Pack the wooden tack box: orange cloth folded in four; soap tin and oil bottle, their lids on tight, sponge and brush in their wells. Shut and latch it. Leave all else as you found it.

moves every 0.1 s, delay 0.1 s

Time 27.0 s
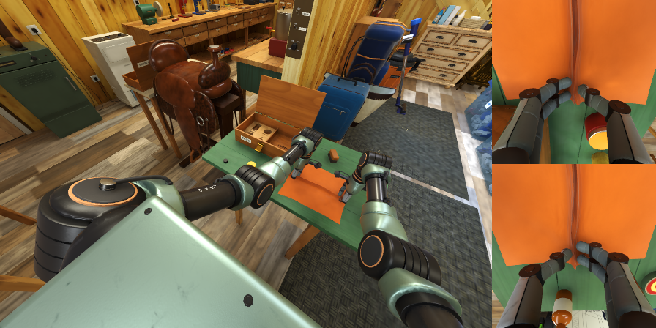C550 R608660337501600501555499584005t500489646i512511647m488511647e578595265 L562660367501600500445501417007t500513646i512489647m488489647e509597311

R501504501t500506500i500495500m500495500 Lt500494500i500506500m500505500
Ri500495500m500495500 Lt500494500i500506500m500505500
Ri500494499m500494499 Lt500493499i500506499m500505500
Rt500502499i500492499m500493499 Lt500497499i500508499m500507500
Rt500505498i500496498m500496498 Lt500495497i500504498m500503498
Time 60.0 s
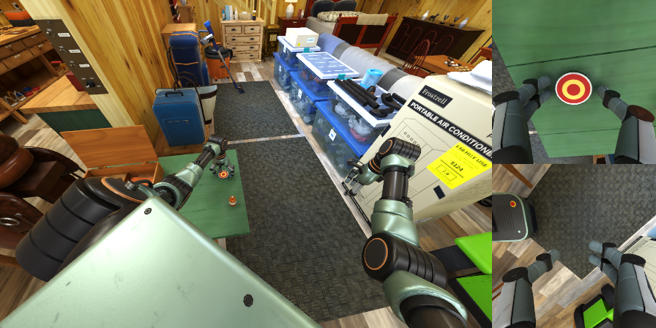C550 R608642341491599511555496583044t500469645i512530647m488531647e580596267 L470686390501600500400501502064t500542645i512460647m488460647e445616319

L501505502i500506500m500507500
Lt500496500i500503500m500503500
Lt500493499i500505499m500505499
Lt500490498i500507499m500506499
hold
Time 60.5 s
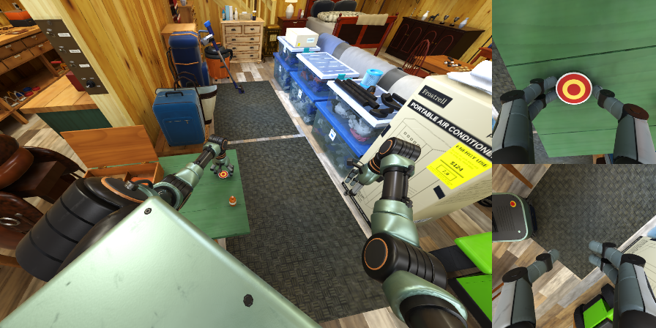C549 R608642341491599511555496583044t500469645i512530647m488531647e580596267 L469686390501600500400501502050t500535645i512468646m488468646e445616319

Li500507499m500506499
Lt500491499m500506499
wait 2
L501494502
L502482502
L505468501
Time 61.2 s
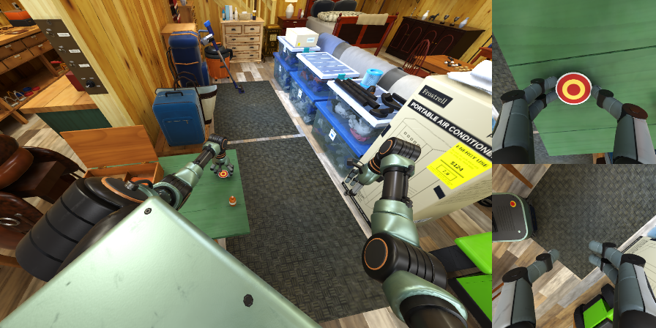C550 R608642341491599511555496583044t500469645i512530647m488531647e580596267 L470683390501600500400501502048t500533645i512468646m488469646e445616319

L512462496500500500500
L530470488500501500500
L547484481500502500500
L556493477500502500500
L557495477501502501500
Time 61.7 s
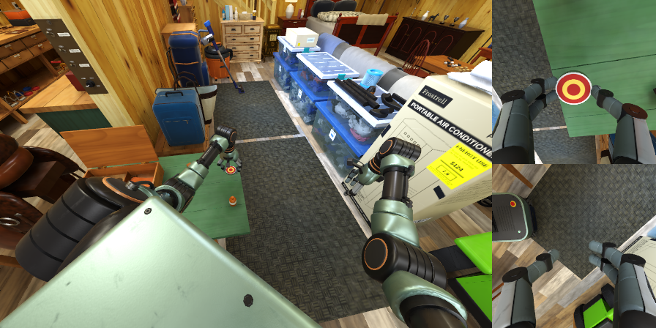C550 R608642341491599511555496583044t500469645i512530647m488531647e581596267 L485668383501600500400501504048t500533645i512468646m488469646e447618317

L556495476501502501500
L556494476500502500500
L552495478500503500500
L548496480
L537497485500501500500
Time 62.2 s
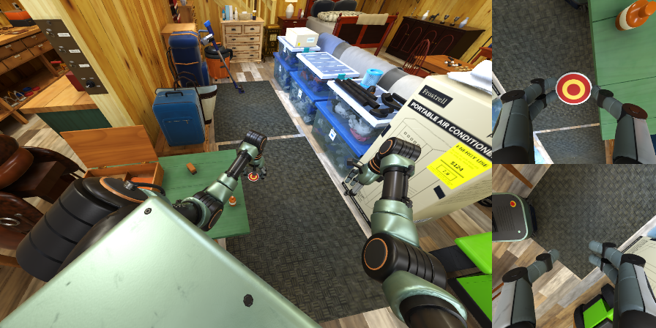C550 R608642341491599511555496583044t500469645i512530647m488531647e580596267 L513665370500600502400500509048t500533645i512468646m488469646e470623308

L526498491500501500500
L513501496
hold
hold
L501502502
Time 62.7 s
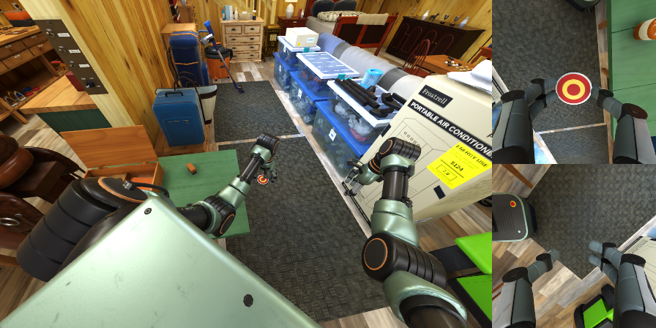C550 R608642341491599511555496583044t500469645i512530647m488531647e580596267 L522663366500600502400500510048t500533645i512468646m488469646e480623303

hold
B497503501
B490508504
B483515508
B477520511
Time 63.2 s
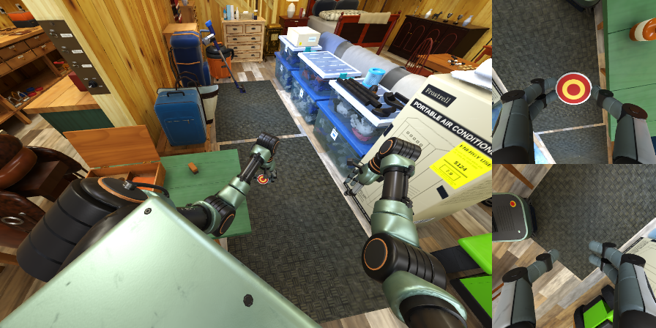C550 R607643340490599511555497583044t500469645i512530647m488531647e579596267 L521663365500600502400500510048t500533645i512468646m488469646e480623303

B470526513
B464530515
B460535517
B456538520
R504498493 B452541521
